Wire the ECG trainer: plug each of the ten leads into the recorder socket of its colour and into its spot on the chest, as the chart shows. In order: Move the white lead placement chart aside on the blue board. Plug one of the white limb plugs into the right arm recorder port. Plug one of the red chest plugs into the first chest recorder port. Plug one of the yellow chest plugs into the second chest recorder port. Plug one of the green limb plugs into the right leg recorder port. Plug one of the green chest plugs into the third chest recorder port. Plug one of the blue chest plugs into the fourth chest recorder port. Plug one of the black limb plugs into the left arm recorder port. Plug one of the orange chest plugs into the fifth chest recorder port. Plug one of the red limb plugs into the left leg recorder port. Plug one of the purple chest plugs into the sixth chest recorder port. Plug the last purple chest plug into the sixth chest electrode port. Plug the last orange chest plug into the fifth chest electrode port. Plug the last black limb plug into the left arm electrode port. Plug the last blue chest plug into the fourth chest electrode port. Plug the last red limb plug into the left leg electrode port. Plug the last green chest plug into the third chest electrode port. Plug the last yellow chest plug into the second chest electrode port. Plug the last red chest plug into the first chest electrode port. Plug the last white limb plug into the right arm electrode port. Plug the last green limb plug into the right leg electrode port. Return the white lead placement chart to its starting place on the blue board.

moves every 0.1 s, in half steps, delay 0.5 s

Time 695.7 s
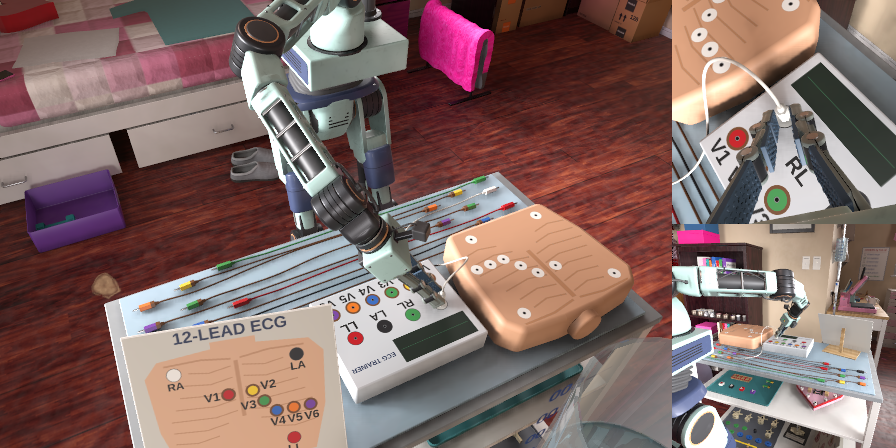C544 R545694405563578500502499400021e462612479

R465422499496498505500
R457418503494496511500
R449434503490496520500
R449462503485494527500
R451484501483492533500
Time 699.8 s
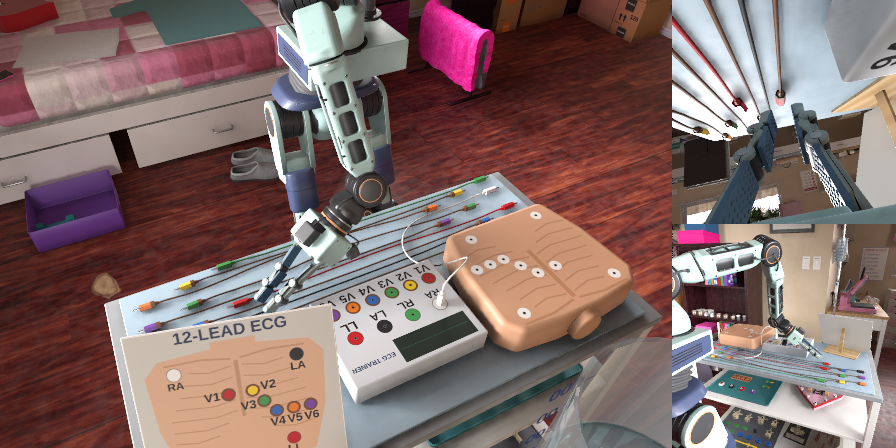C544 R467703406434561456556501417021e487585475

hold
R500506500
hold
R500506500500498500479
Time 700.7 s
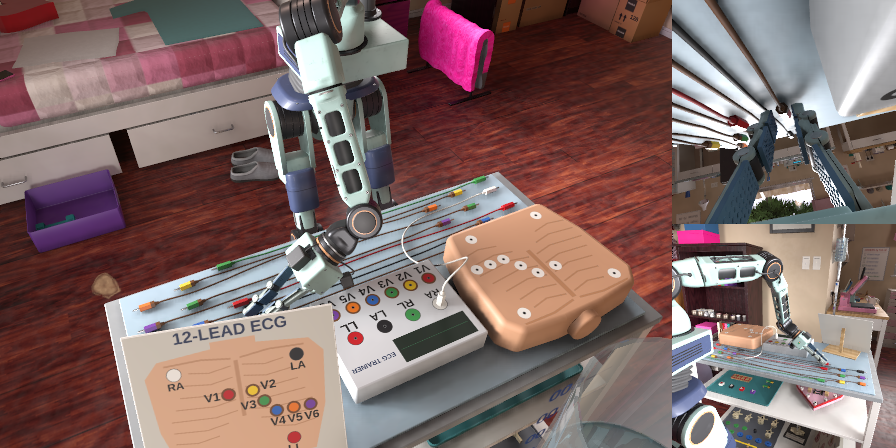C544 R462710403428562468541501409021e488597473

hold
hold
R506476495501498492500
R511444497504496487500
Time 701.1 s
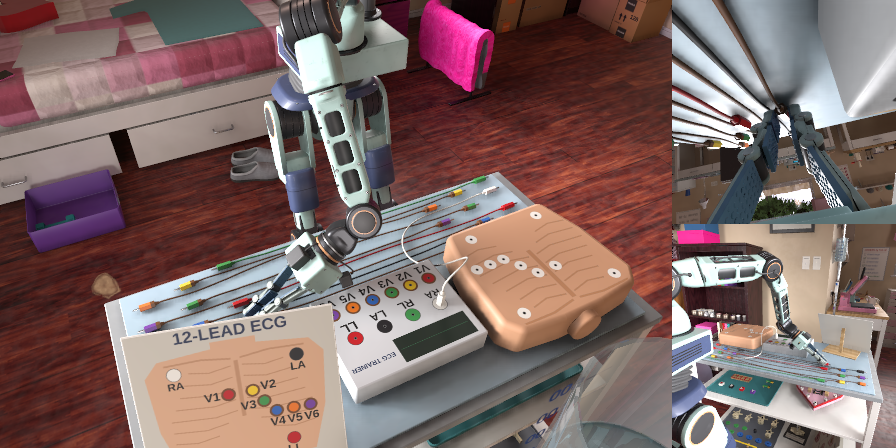C544 R461710403427561469541502409013e488597473

R517414505510498480500e458414527
R527402513512500475500
R545406518514498469500
R562414524515496467500
R574432530515496465500
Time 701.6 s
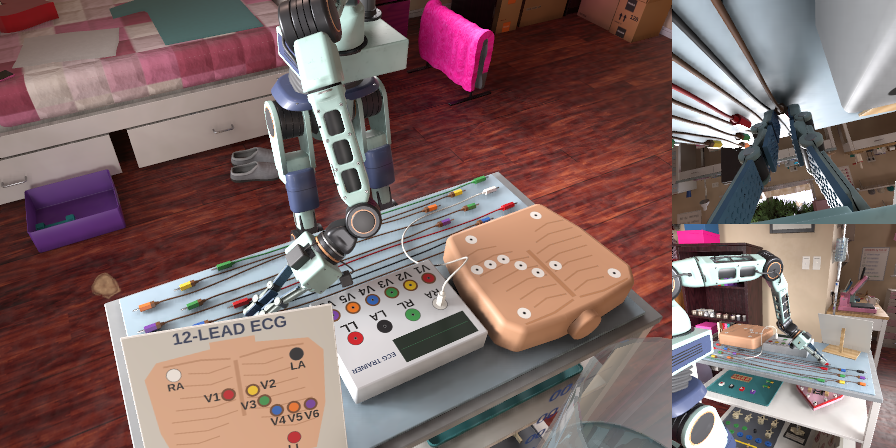C544 R462708403429563469541501409013e487594473

R582444532514496462500
R586452533514496462500
R589452537514496462500e463474530
R587454536514496462500e462484526
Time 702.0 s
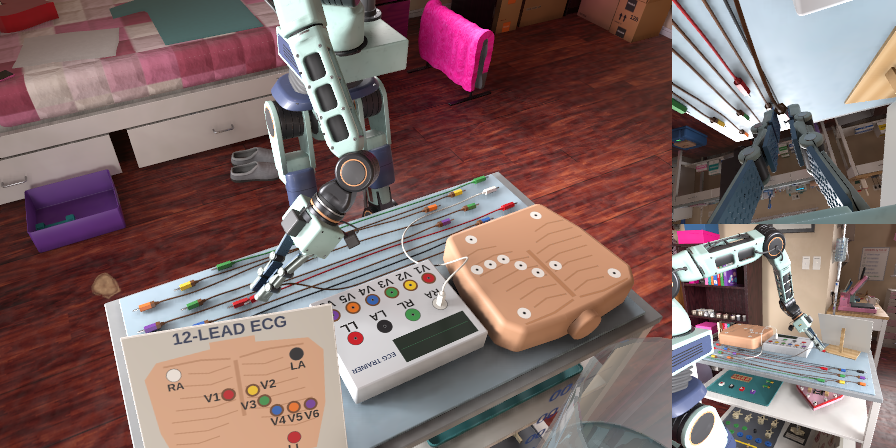C544 R468689405443577473543500410013e478574481

R586454533514494462500e466490523
R587458530514494462500e468500515
R584466527516496463500e471514506
R581476522518496464500e473530493
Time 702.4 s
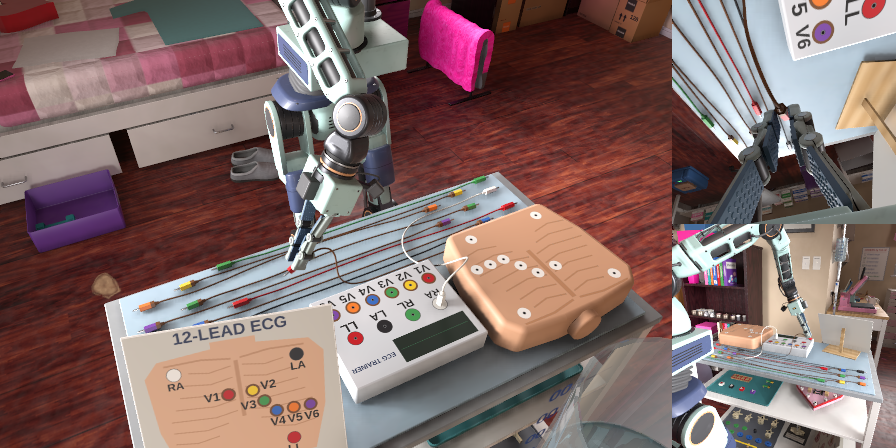C544 R485676412466592480546497411013e472562489

R575484515520496464500e478540485
R570494510522496465500e484552476
R565506502523496467500e491566468
R557520491525498468500
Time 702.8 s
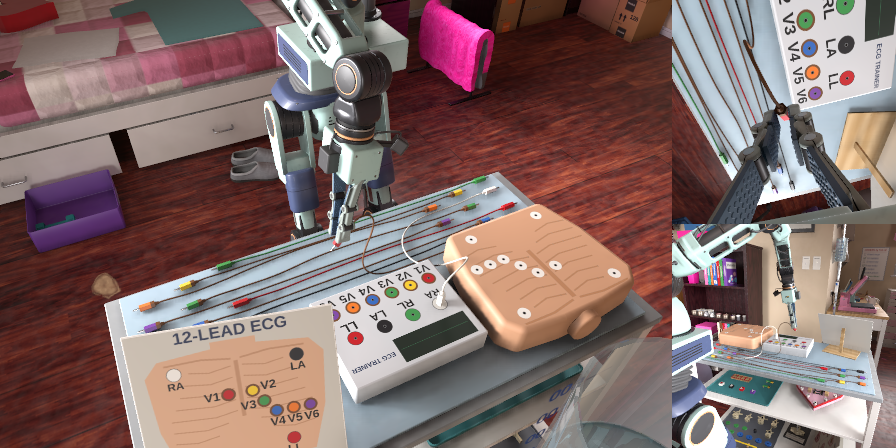C544 R504665419492599488548493412013e465559494

R552532483524498470500
R548544480526496472500
R548552480526496472500
R549572484524498476500
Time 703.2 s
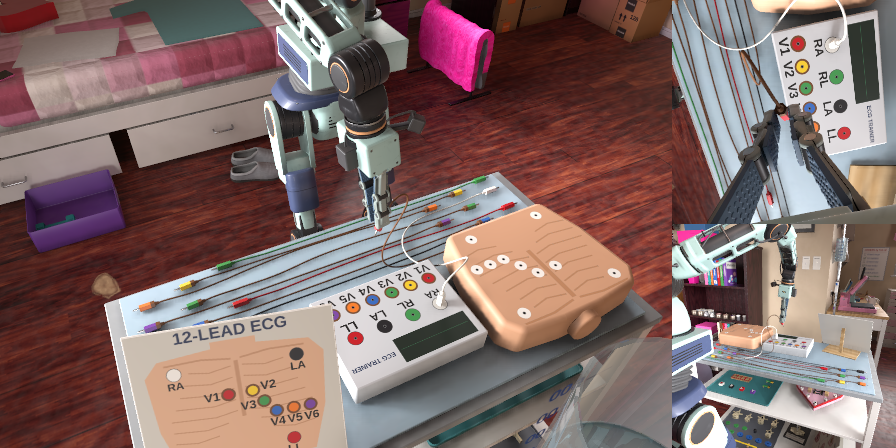C544 R520661423518598502549493413013e461567491

R547584490519498481500e556618469
R536578499510500488500
R522562505
R509530505
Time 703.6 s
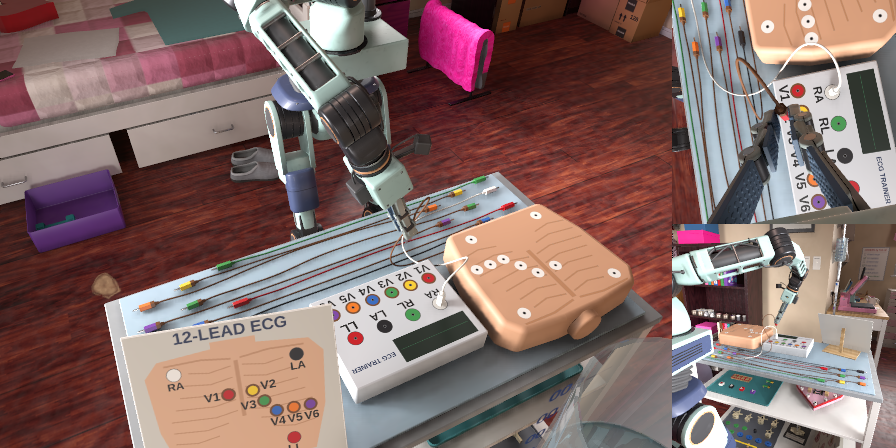C544 R532667420539589521550499413013e464587481

R503510503
hold
hold
hold
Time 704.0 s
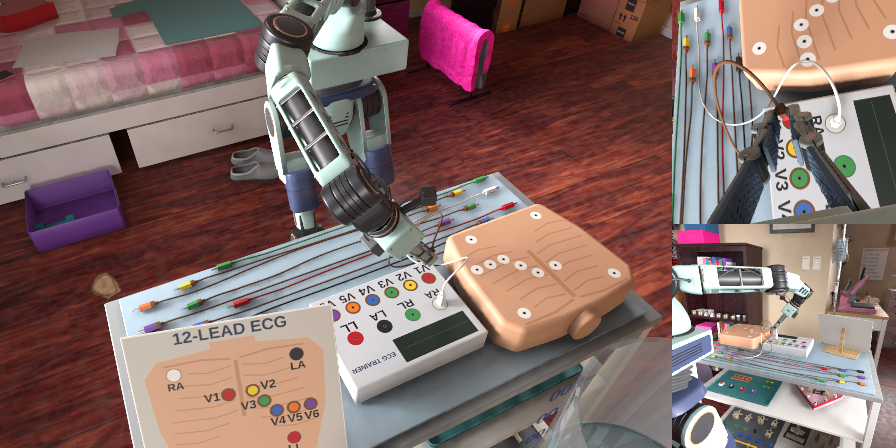C544 R542683418551578535552504415013e476610474

hold
hold
hold
R498508499502498501500
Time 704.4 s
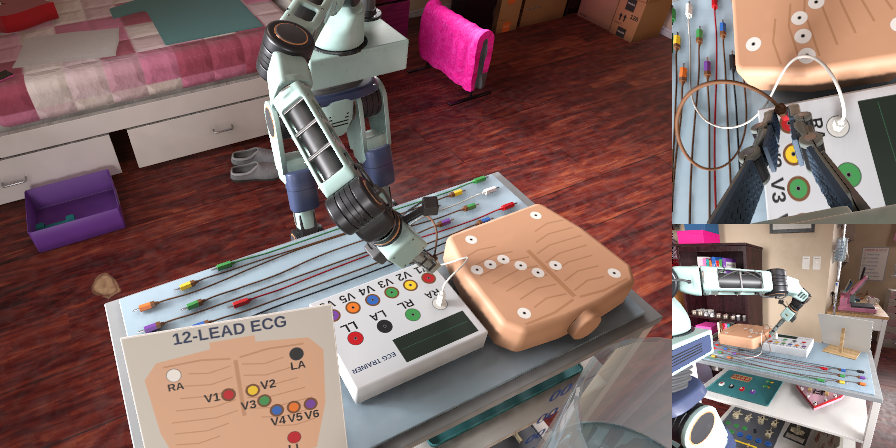C544 R543688418551579534551504414013e476612474

R496516499504498501500
R498518499504500501500
R500514500
R500512500
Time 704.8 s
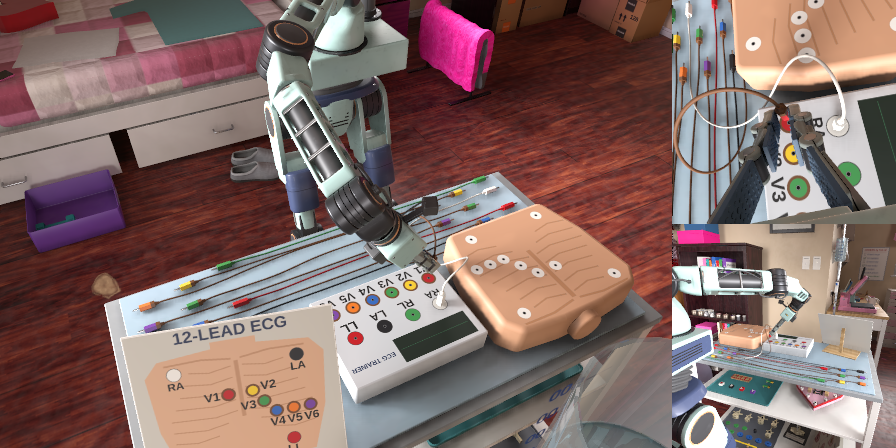C544 R543687418551579534551504414013e476612474

R500510500
R502510501
R502510501
hold
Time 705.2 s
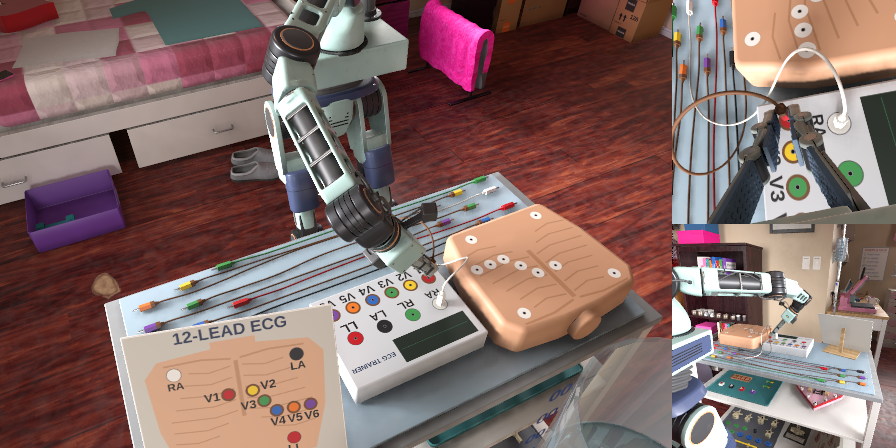C544 R542690418551578536552506415013e478614474

hold
hold
R502510501
R500520500
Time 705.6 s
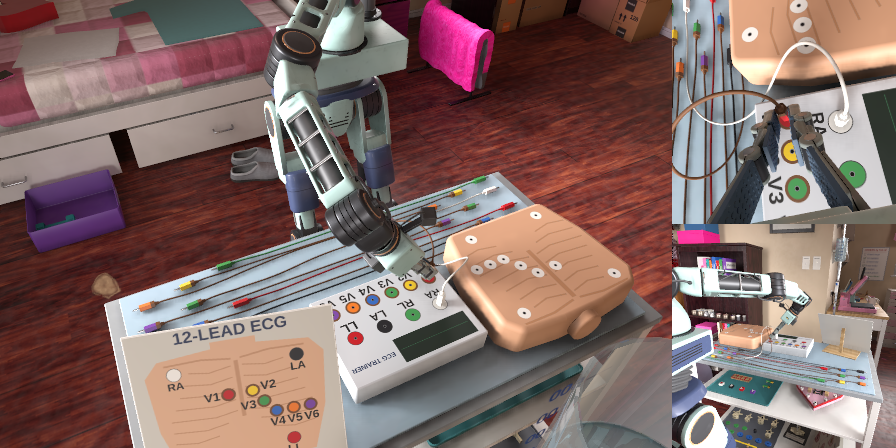C544 R542692418551578536552506415013e479615474

R500524500
R499530502
R499526502
R502530501
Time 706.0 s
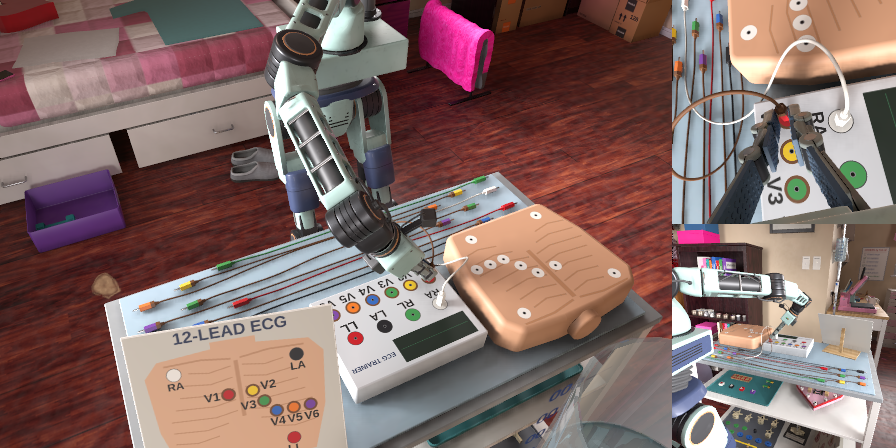C544 R542693418551578536552506415013e479616474

R502530501
R502528501
R501520503
R503512503
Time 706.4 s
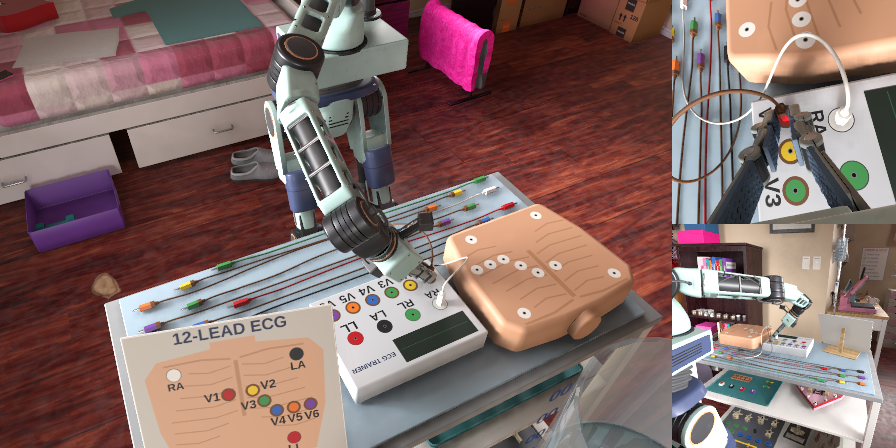C544 R542695418552577536552505414013e480618474

R503504503
R503500503
R503498503
hold
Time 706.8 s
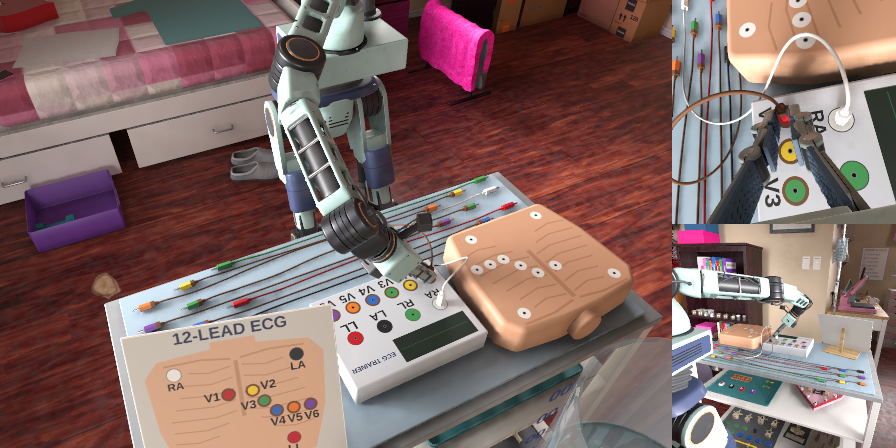C544 R542695418553577536552505415013e481618473

hold
R503498503500500500510
R503498503502500501508
hold
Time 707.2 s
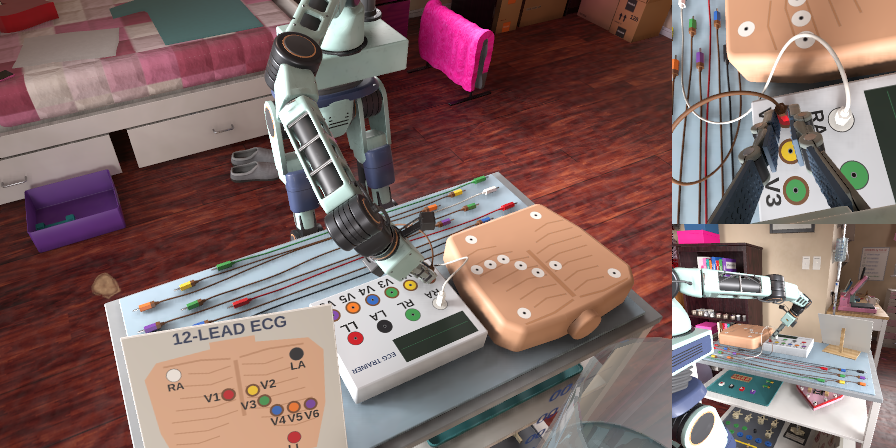C544 R542695418551578536551505414013e479617474

R501502498500500500500
hold
hold
hold
R493474496
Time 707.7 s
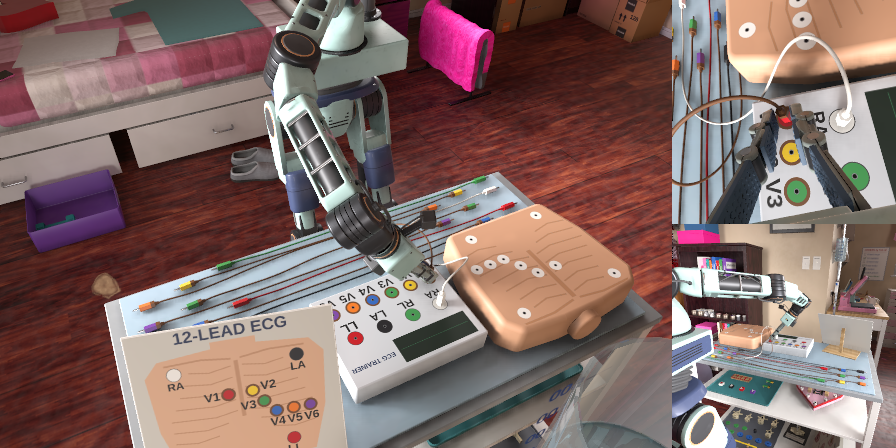C544 R543694419551578536552506414021e479616474

R482448490
R471424487497500503500
R461418485493500508500
R452434491486500517500
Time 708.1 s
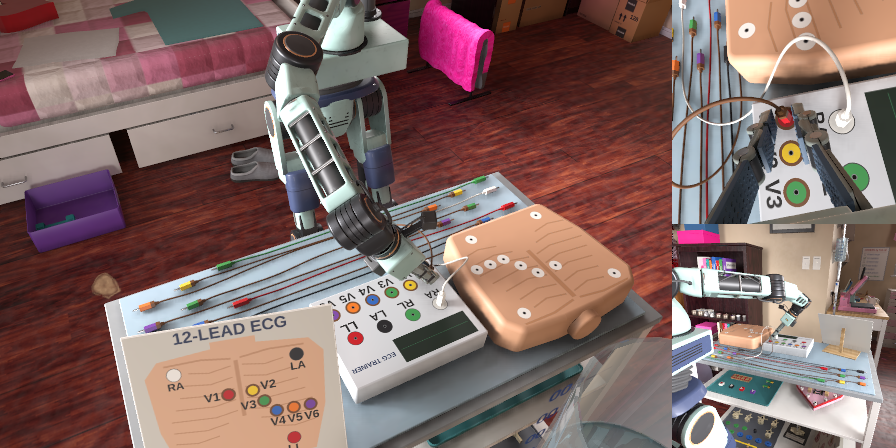C544 R543694418551578536552506414021e479616474

R446460500481502526500
R446480504478502529500
R450492505478502529500
R452500506478502529500
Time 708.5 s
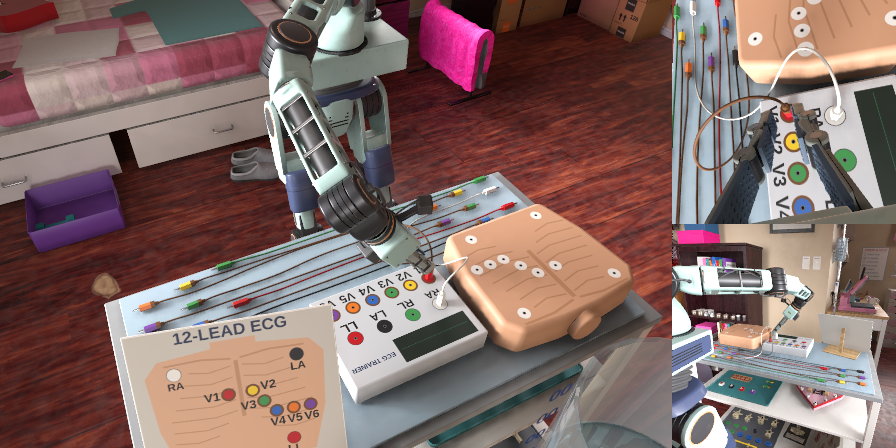C544 R538682416549580534551505414021e477611474

R451500508478500529500
R453498508479500527500
R453498508478502529500
R451500508478502529500
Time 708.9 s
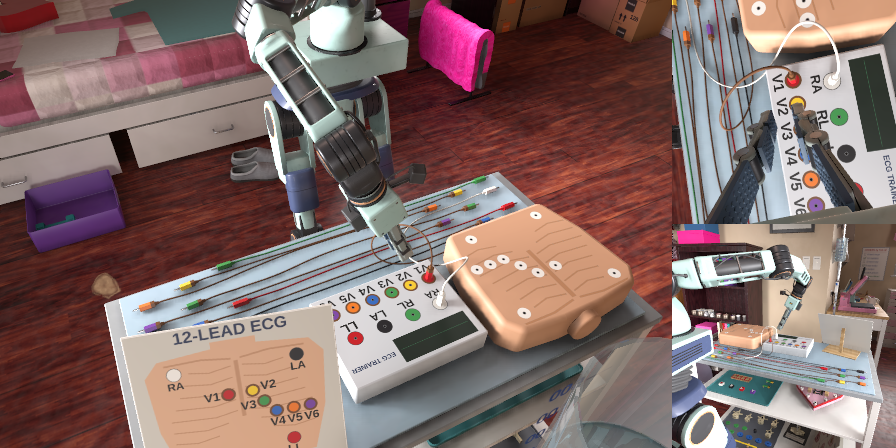C544 R527675416534592521550502413021e467594478

R451500510478500529500
R447500508478500529500e509448524
R445500508478502529500e514452521
R442502511480502529500e519454519
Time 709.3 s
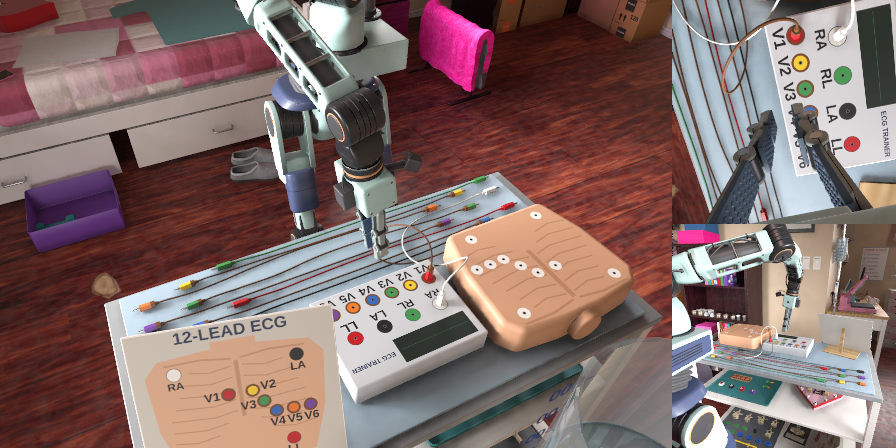C544 R517675418514599505549498413021e462580484

R439504512480500529500e524458516
R433506512480500531500e525464514
R428508515482502532500
R419512518482502532500
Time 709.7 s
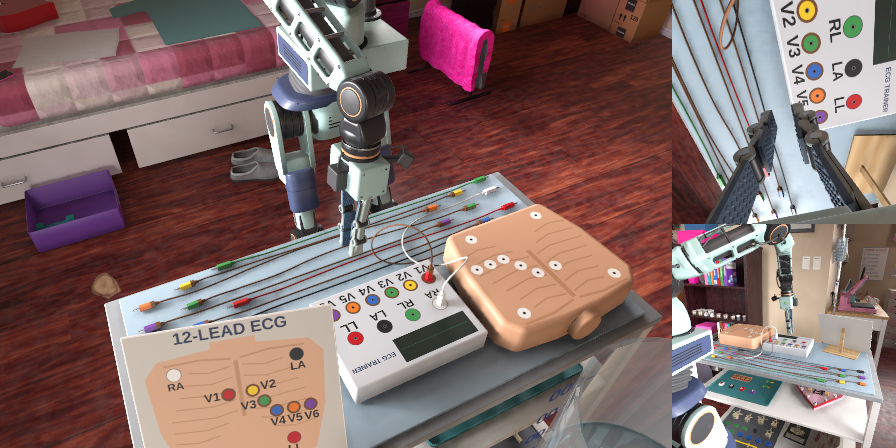C544 R505675419492599488549494413021e463567490

R410514520484502531500
R405518522487502529500
R402522524489502528500e492514493
R399526527493500527500e482522492
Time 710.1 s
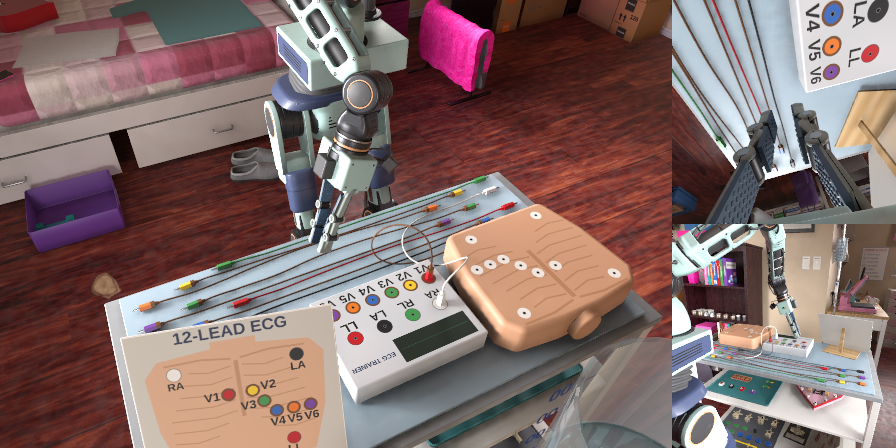C544 R491676422470591473550491414021e468558494

R400526525495500523500e478524491
R402528524495502522500e476528488
R405534522496502520500
R417552516496502518500
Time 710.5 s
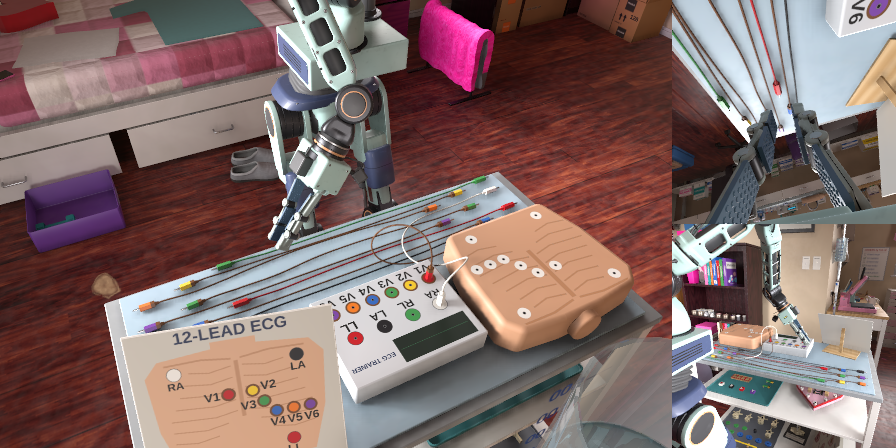C544 R471680427450579464551492414021e471555494

R432568508498502512500
R458568499500500506500
R478554495
R493528496499500502500
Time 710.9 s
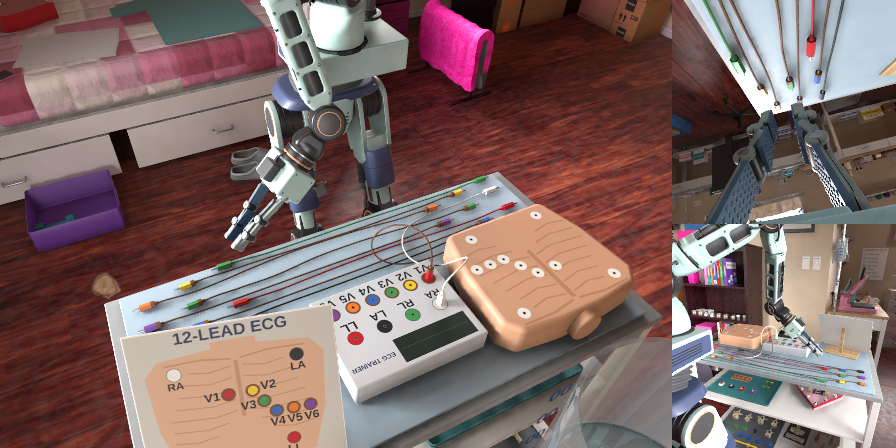C544 R449686432437567461551498414021e466561493

R498508499
hold
R502500501
hold
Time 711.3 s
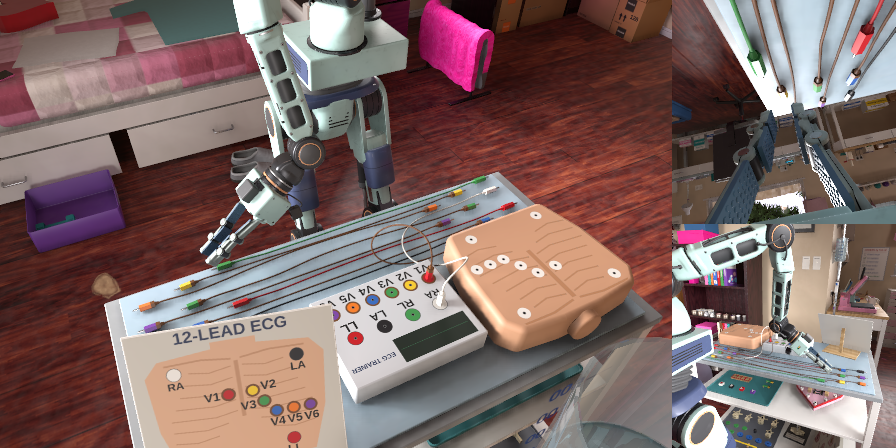C544 R437699433432562460551501414021e461573487

hold
hold
R503500499
hold
hold
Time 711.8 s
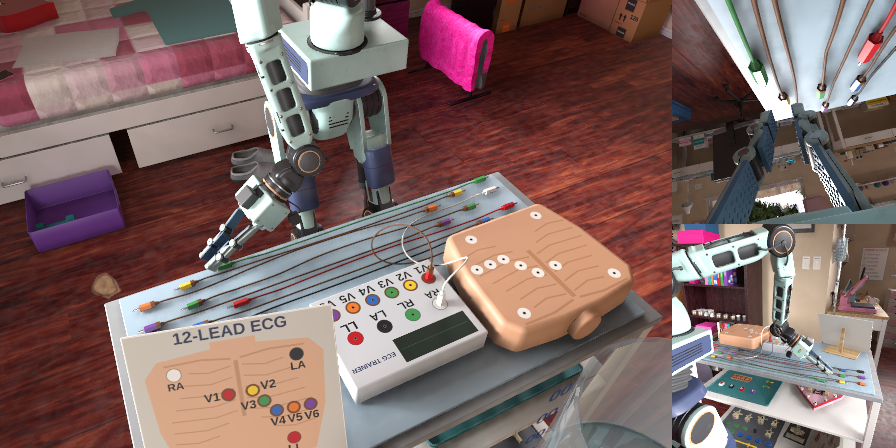C544 R436701433432561460551501414021e461577486

hold
R482506490
R466512481
R455518475
R453524475
R466530481
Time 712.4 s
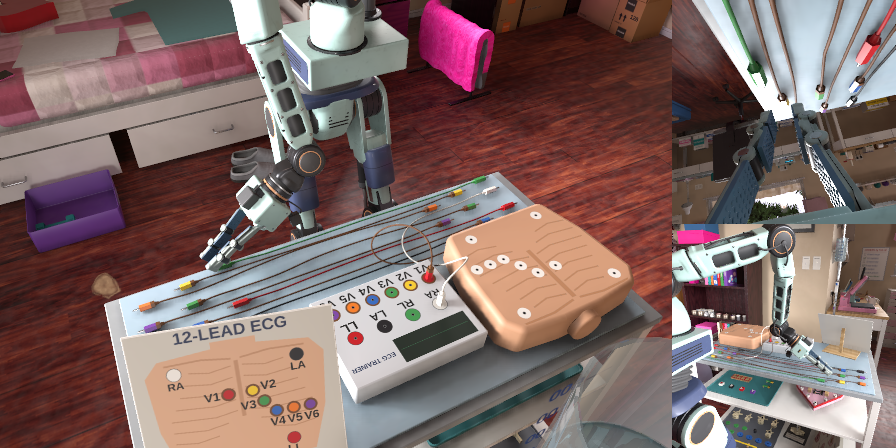C544 R437701433432561460551501414021e461577486

R485530489
R497518497498500499500
R500506500
hold
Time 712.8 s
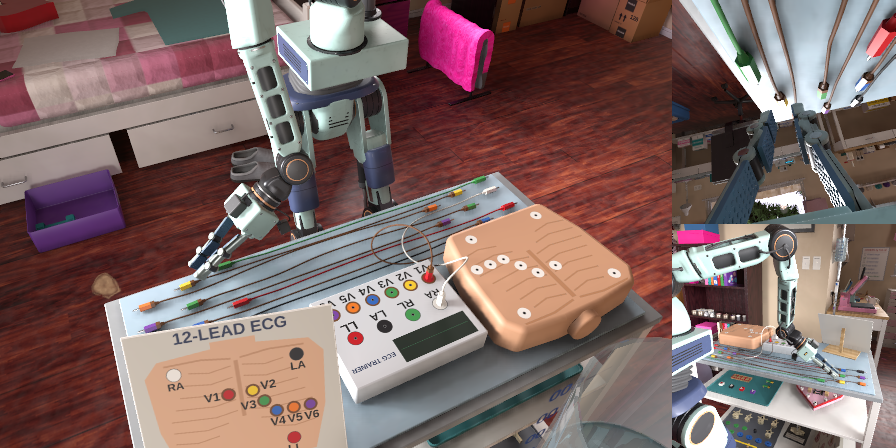C544 R429705428432561460551501414021e459580486

R500502500500500500479
hold
hold
R499500502
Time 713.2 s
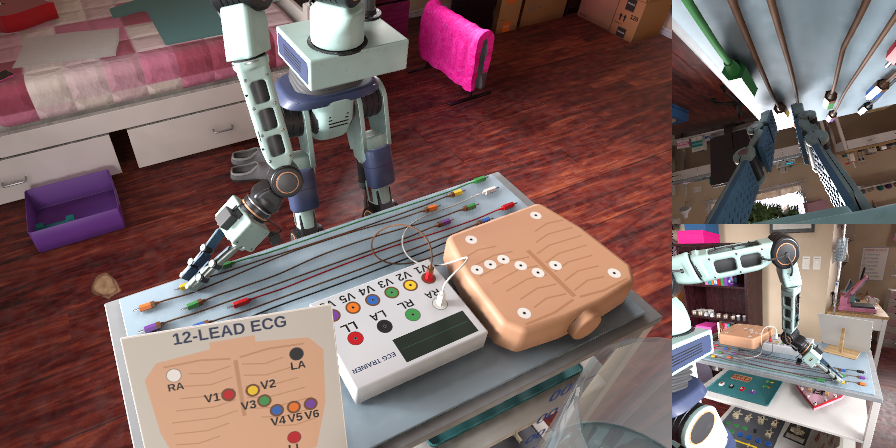C544 R426709426432561460550500414021e457585485

hold
hold
hold
hold
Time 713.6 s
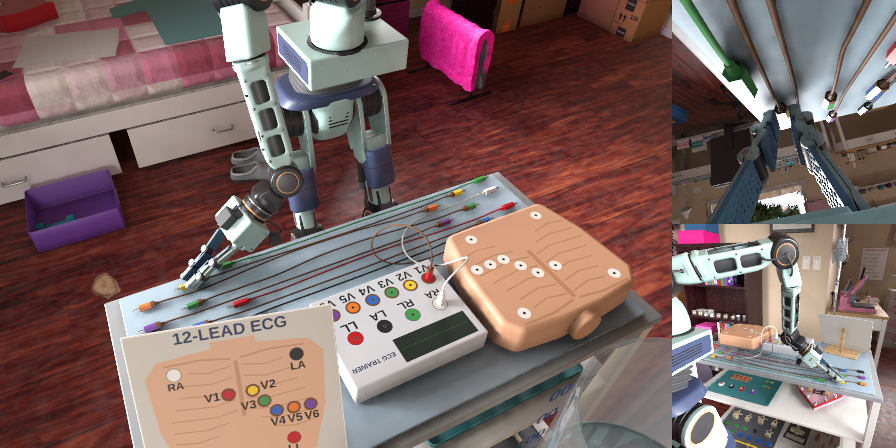C544 R426710426432561460550500414014e457586485

R504474501502502494500
R508444502504502487500
R515420505507504479500
R523408505506506475500e497398556
R543408503505506472500e505402558
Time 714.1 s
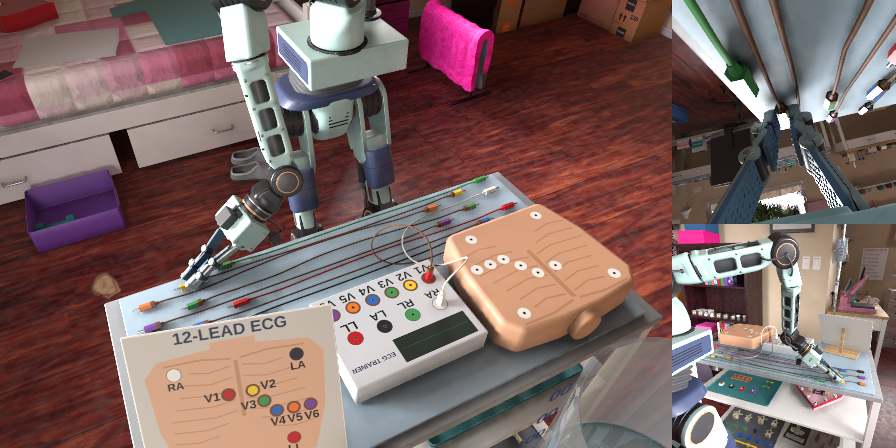C544 R426710426432561460551500414013e457585485

R561416500505506470500e512414554
R577430495506506468500
R588442492504506468500
R595450492504506468500
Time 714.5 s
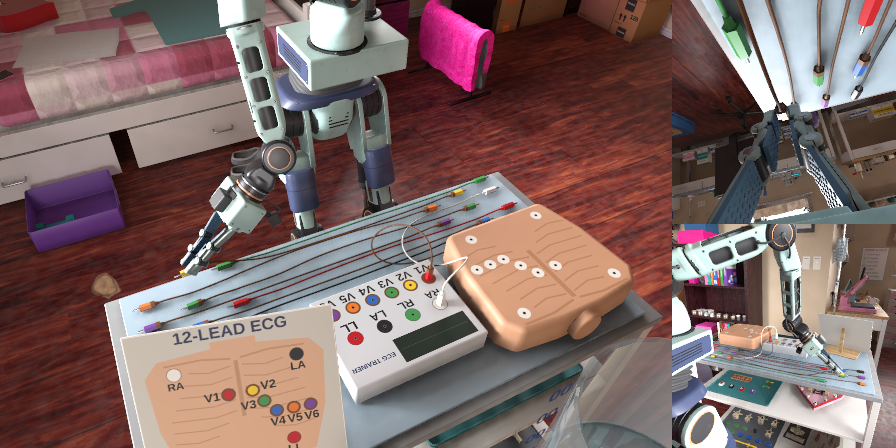C544 R428697427438570464548497413013e457573490

R597452493505504466500e497474530
R597454491503504465500e489482528
R597454493502506467500e488488524
R599454492502506467500
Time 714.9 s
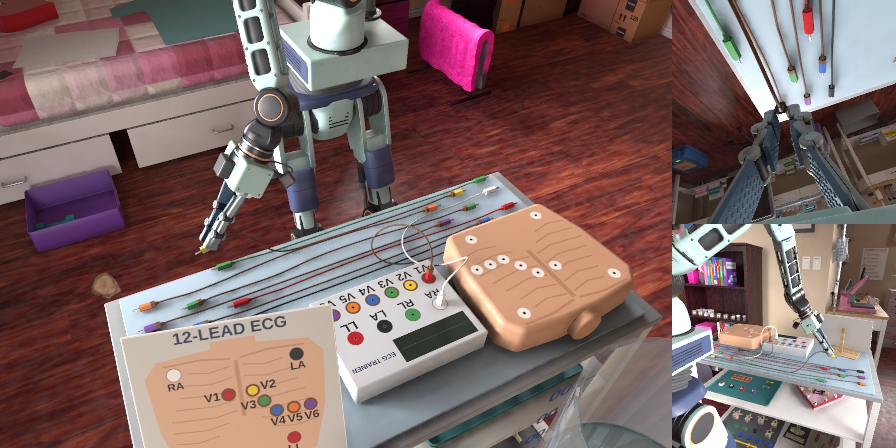C544 R442680427454583469543490410013e459555502

R597456493504504468500
R595456492505504466500
R599456492503504463500
R597464491505506464500
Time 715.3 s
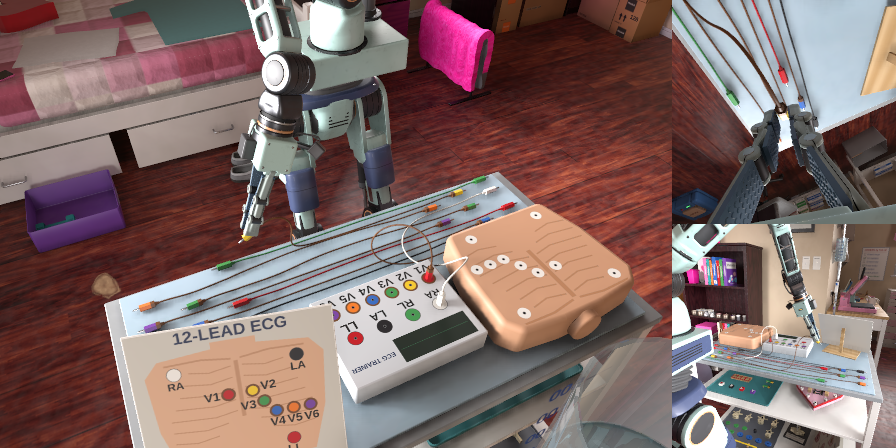C544 R463669426474592472536482408013e459548508

R593474490507506464500
R590486488509506465500e471540478
R581498488510506463500
R571514487511506464500
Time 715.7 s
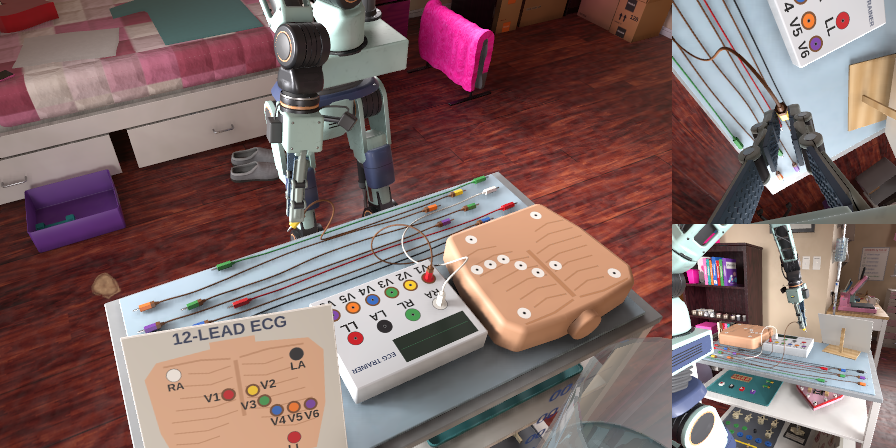C544 R484659424496597475527476407013e457546511

R564528484515506465500
R555544486517506467500
R551554485516506469500
R547564485518506470500e476614457
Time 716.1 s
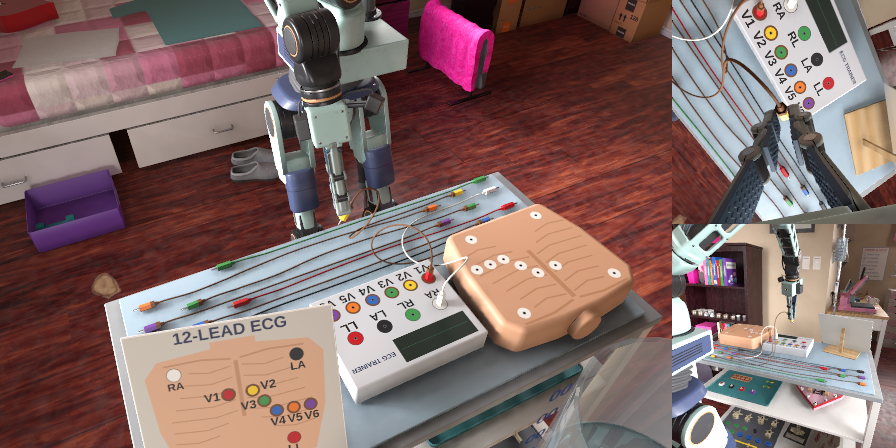C544 R504654422520596480517476404013e453551509

R547572485518504470500e482624459
R546584487514504475500e497610463
R543586490509504484500
R535574496505502491500
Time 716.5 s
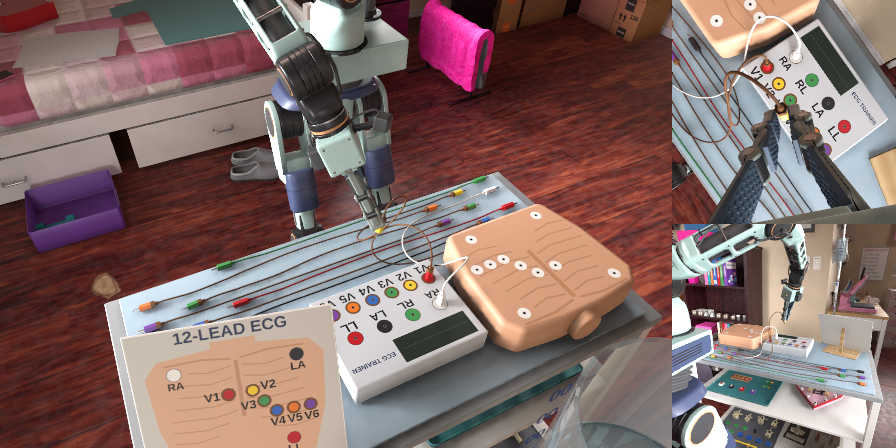C544 R518661419543590489508485401013e448566500

R521554498
R510528501
R502508501
hold
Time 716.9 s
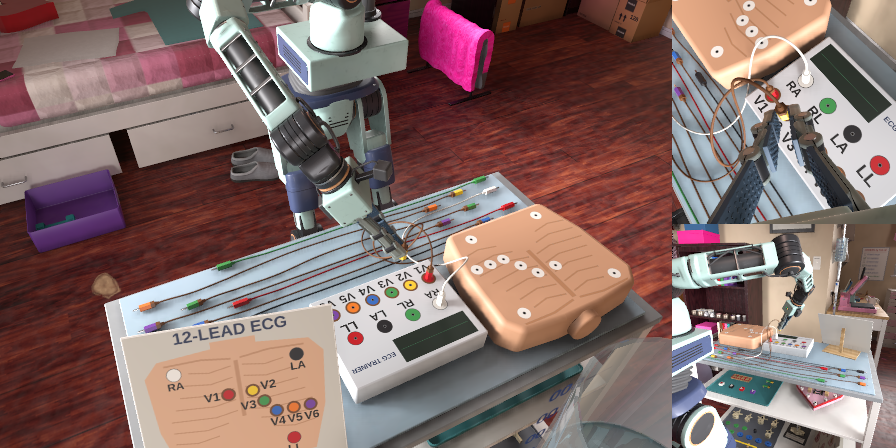C544 R528677416560580499503496400013e445591491

hold
hold
hold
hold
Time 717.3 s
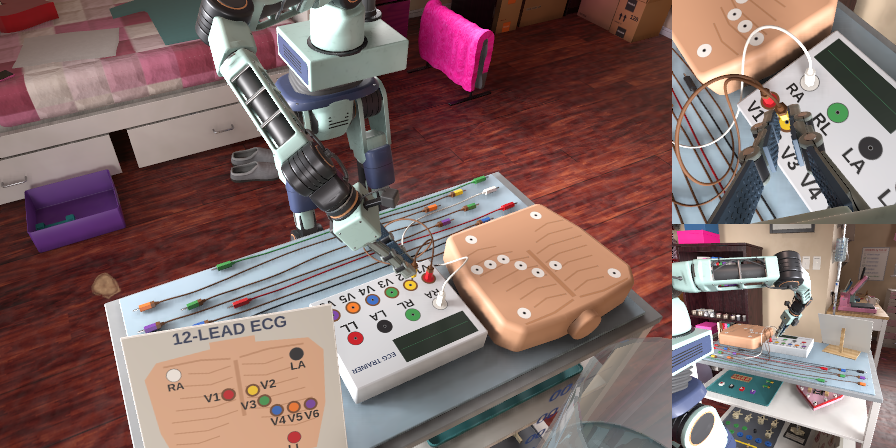C544 R532687416562579499502498400013e448600488

R498498499
hold
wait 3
R502510501501500498500
R501518503503500497500
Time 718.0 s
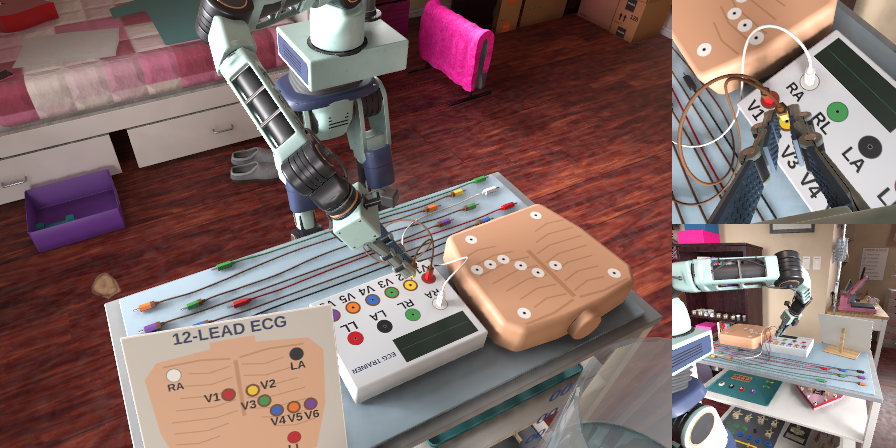C544 R532687416562579499502497400013e448600488

R501520503
R500516500
R500512500
R500510500
R500510500
R500512500
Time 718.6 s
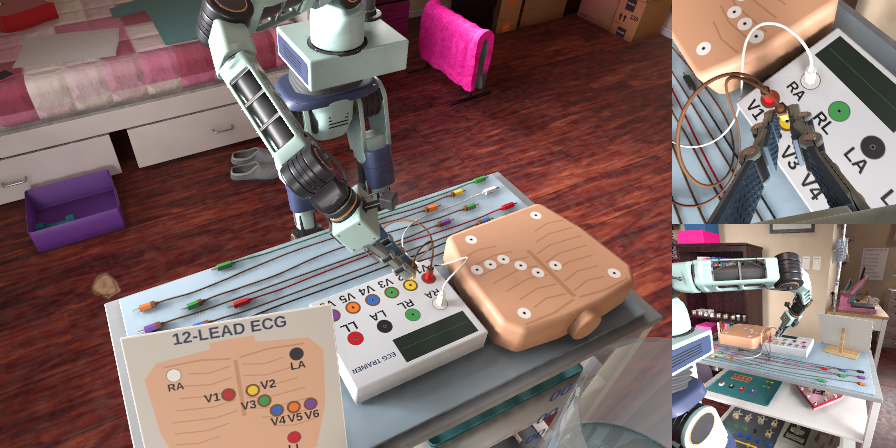C544 R532689416563578500502499400013e448602487

hold
hold
hold
R502514501
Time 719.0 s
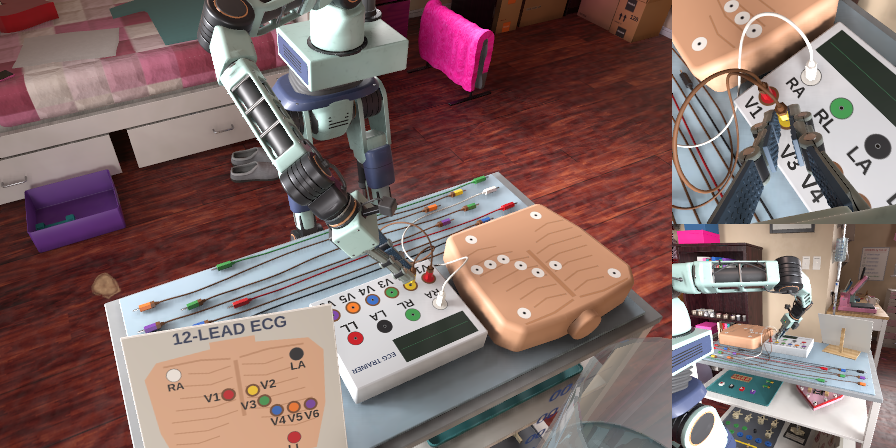C544 R532692416563578500502499400013e448604487

R500522500
R500526500
R500530500
R500532500
R499528502
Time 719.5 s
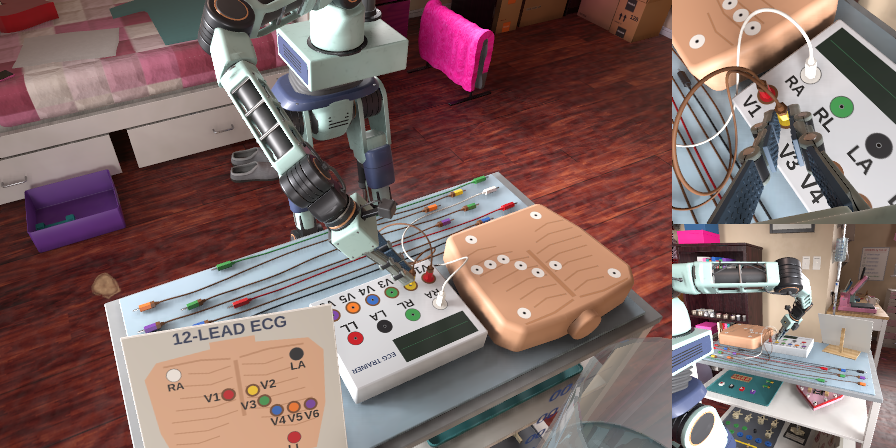C544 R532693416563578500502499400013e448605487

R499530502
R499528502
R502520501
R502510501
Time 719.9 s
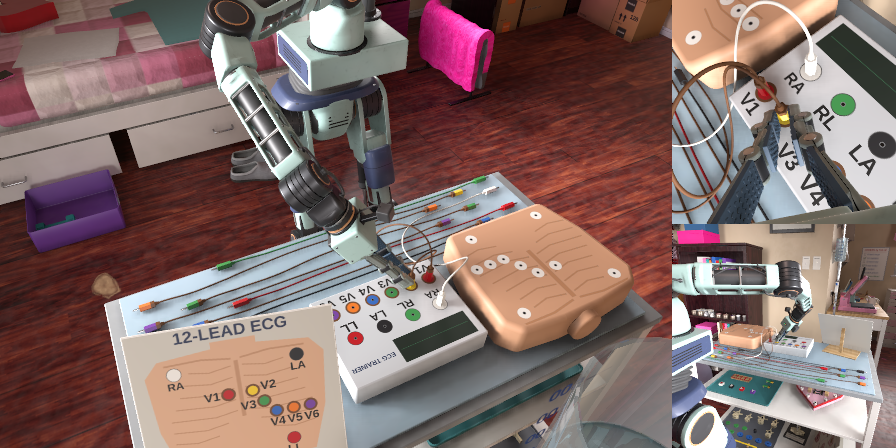C544 R532695416564577500502499400013e448607487

R502504501
R502498501
hold
R502498501
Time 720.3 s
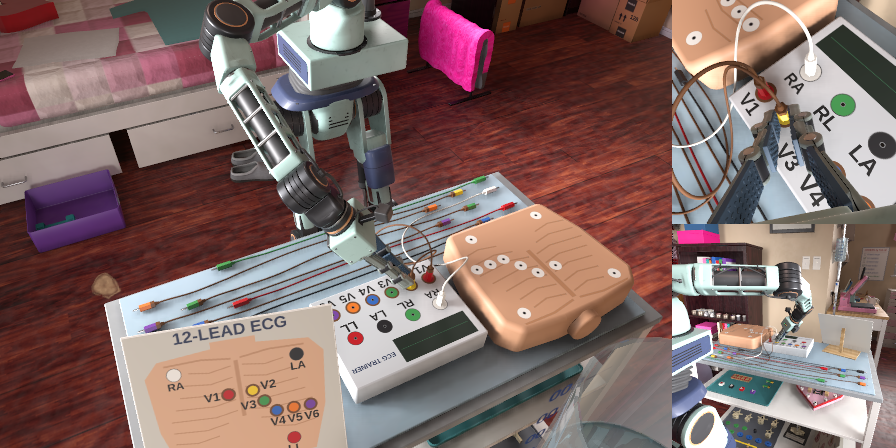C544 R532695416565576500502498400013e448608487

hold
hold
R502498501500500500510
R502498501500500500508
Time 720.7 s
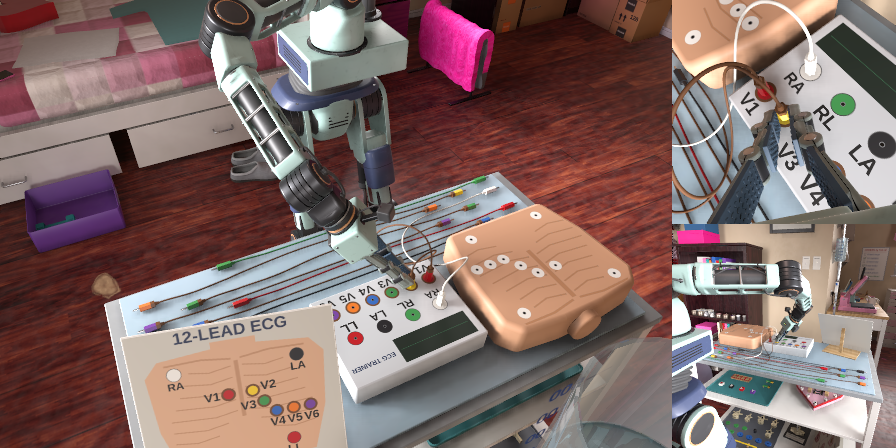C544 R532695416563578500502499400013e448606487

hold
hold
hold
hold
R489474501
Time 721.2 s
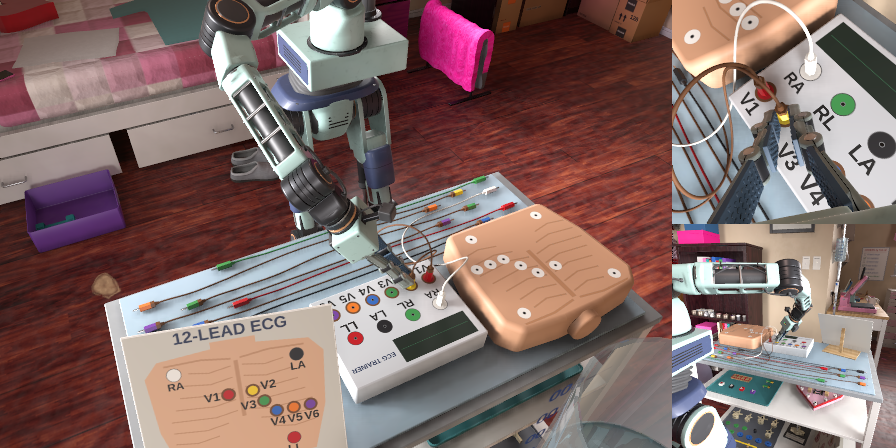C544 R532695416562578500502499400014e448606487

R479444502
R463420505498500508500
R451416508493498515500
R445434514490496524500
R444464518488496532500
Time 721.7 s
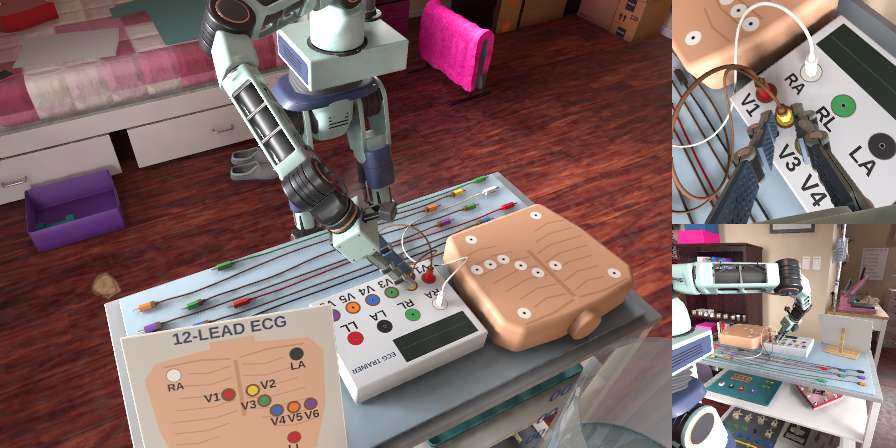C544 R532695416563578500502499400021e448605487

R448486519487496534500
R450496520485496535500
R452500520485494535500
R454500521487494536500e532430518
